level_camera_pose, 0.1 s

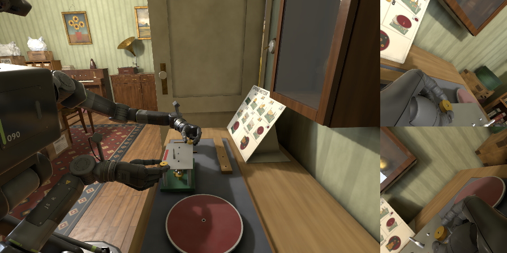R -101 321 519, 73 19 66, 67 0 -74, 18, tips 15 24 124, 15 70 125, 6 44 74, -10 40 66, -21 39 60. L -11 321 695, -16 19 -97, -99 0 16, 8, tips 16 -31 124, 15 -64 125, 7 -43 68, -10 -40 60, -21 -40 55. Base. Camera 431, -1 35 94, 100 3 0
R475580380573519566567500426018t500500500i500500500m500500500r500500500l500500500 L497580424484519403401500516008t500500500i500500500m500500500r500500500l500500500 B500500500

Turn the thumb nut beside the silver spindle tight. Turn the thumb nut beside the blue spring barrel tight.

L498580424462520410408500539000t504467485i506532485m500500498r500500499l500500499
